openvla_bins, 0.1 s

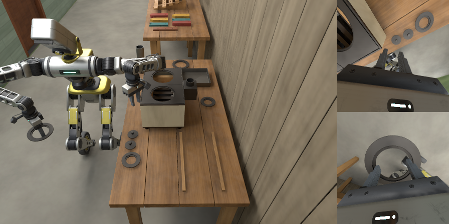R -734 110 1362, 0 73 68, -71 -48 52, 71. L -172 -54 1251, 0 74 67, -67 50 -55, 30. Base. Camera 1065, -1 -73 -68

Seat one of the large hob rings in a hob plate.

128 128 128 128 128 128 173 128 128 128 128 128 128 69 126 128 128
